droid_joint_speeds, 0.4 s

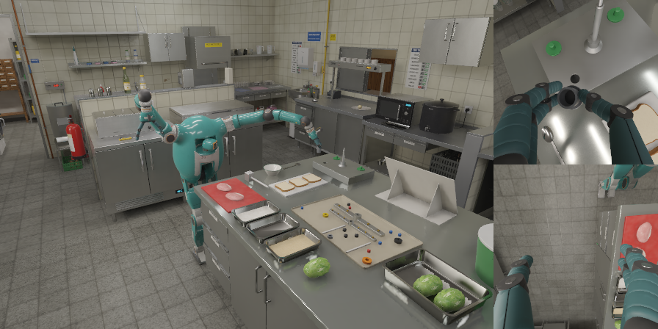R joints -3 147 14 63 -36 106 85, 386 -456 444, 0 0 -100, 0 100 0, 126, tips 0 -75 146, 12 74 147, -12 74 147. L joints 104 80 -113 40 -83 64 -50, 531 747 199, 17 49 -85, 85 -51 -13, 22, tips 0 12 145, 12 -28 147, -12 -28 149. Torso joints 471. Base. Camera 2252 -870 1003, -80 46 -38, 50 87 -1

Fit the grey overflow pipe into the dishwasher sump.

[-0.01, 0.00, 0.00, -0.01, 0.00, 0.00, 0.00, 0.00, 0.000, 0.000, 0.000, 0.000, 0.000, 0.000, 0.000, 0.000, 0.000, 0.00, 0.00, 0.00, 0.00, 0.00, 0.00, 0.00, 0.94, 0.000, 0.000, 0.000, 0.000, 0.000, 0.000, 0.000, 0.000, 0.000, 0.000, 0.007, 0.130, 0.023]
